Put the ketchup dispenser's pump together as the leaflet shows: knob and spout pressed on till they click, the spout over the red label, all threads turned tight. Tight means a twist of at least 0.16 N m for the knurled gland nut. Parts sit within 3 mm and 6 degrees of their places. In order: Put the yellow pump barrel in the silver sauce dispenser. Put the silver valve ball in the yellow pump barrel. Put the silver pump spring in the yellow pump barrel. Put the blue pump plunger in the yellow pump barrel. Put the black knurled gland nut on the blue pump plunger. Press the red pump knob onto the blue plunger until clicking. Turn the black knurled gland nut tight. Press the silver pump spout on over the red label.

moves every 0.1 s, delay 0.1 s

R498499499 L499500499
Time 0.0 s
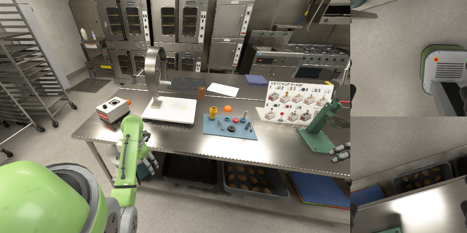C538 R666608322500600500410500545126t518426647i518574647m482574647r482426647e610564272 L461649349500600500590500456126t518574647i518426647m482426647r482574647e463614277 E527538

R498497499 L499497499
R499490498e501491501 L499491499e500491501
R499482498e501483501 L499483499e500484501
R498475498e500477501 L499476499e500480502
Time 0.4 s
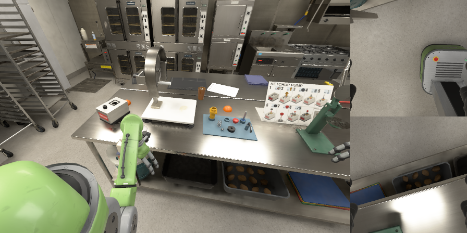C538 R666607322500600500410500545126t518426647i518574647m482574647r482426647e610565271 L461648349500600500590500456126t518574647i518426647m482426647r482574647e462614276 E527538

R498475498e500477501 L499475499e500479502
R498477499e501478501 L499477499e500479502
R499478499e501478501 L499478499e500479501
R499477499e500478501 L499478500e500479501
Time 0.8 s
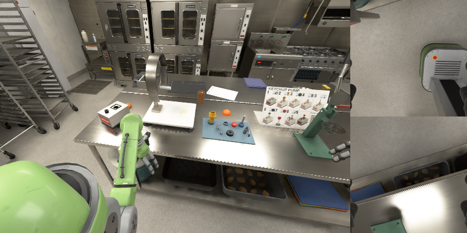C538 R666606322500600500410500545126t518426647i518574647m482574647r482426647e610564272 L461647349500600500590500456126t518574647i518426647m482426647r482574647e463614277 E527538

R499478499e500479501 L499478499e500479501
R498483498e500483501 L499483499e500480500
R498490498e500490500 L499490499e500488501
hold
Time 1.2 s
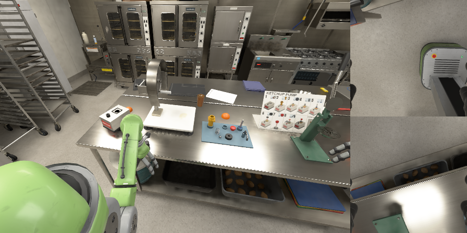C538 R666608322500600500410500545126t518426647i518574647m482574647r482426647e610565272 L461649349500600500590500456126t518574647i518426647m482426647r482574647e463614276 E527538

hold
hold
hold
L500500499t500499500i500501500m500501500r500499500
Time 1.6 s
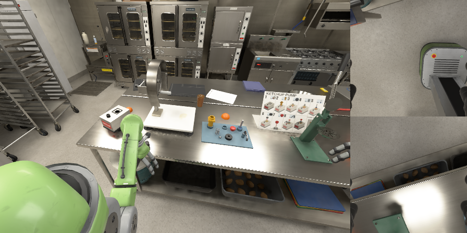C538 R666608322500600500410500545126t518426647i518574647m482574647r482426647e610564272 L461648349500600500590500456126t518574647i518426647m482426647r482574647e463613276 E527538

R494501499500496500500t500506500i500494500m500494500r500506500 L501503502t500494500i500506500m500506500r500494500
R489504500500492500500t500512500i500489500m500489500r500511500 L504507506t500488500i500512500m500512500r500488500
R483510502500485500500i500489500m500489500r500511500e490516501 L512509509t500489500i500512500m500512500r500488500e501503506
R476514505500478500500t500509499i500489499m500489499r500511499 L522508510500501500500t500491500i500511500m500511500r500489500
